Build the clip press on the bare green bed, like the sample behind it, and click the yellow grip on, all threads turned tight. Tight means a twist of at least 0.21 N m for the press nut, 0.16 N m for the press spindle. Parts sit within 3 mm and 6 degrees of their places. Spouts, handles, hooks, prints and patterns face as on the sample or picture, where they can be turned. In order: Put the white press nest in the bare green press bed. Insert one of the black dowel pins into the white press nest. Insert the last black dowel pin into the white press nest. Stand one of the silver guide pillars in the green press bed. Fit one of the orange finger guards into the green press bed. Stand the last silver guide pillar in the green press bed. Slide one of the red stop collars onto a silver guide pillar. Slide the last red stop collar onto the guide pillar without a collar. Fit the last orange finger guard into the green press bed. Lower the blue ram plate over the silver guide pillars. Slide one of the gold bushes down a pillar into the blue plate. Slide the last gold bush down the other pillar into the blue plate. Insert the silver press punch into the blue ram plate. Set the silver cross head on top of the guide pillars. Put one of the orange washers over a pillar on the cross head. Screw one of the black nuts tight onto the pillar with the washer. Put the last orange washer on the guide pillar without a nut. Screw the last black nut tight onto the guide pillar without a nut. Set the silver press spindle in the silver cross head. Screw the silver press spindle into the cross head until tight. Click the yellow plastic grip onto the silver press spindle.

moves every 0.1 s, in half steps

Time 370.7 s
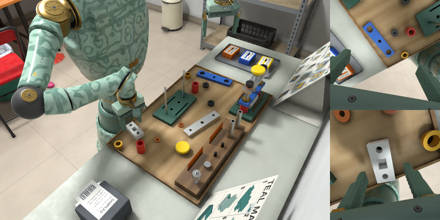C545 R462696424499600499423499436060e404626385 L550640492500600500401500486110e556613559

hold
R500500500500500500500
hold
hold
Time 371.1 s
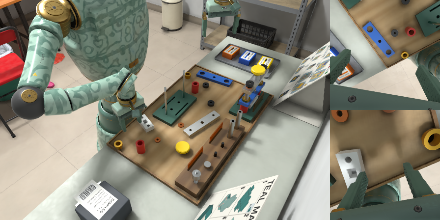C545 R462696424499600499422499437060e403626385 L550640492500600499401500486110e556613559

R511488509500502500500
R520480521500508500500
R534484535500512500500
R544496542501514498500
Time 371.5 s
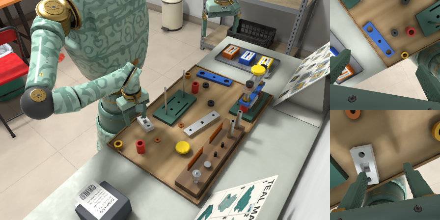C545 R468694429499600500419499442060e409627385 L550640492500600500401500486110e556613558

R542506538501512498500
R529514529500510500500
R513510516
hold
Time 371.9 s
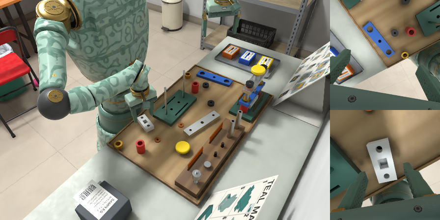C545 R473696434499600500415499447060e419630387 L550640492500600500401500486110e556613558

hold
R498500499
R500502500
R500516500501498498500
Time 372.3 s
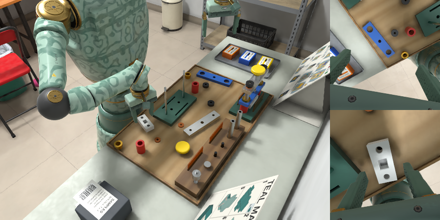C545 R473696434500600500415500447060e419630387 L550640492500600499401500486110e556613558

R500530500
R500534500500498500500
R500530500
R499518502
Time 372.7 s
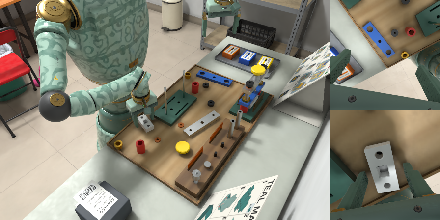C545 R473703434500600500416500446060e418634389 L550640492500600500401500486110e556613559

hold
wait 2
R500500500
R500500500500500500460
R500500500500500500460
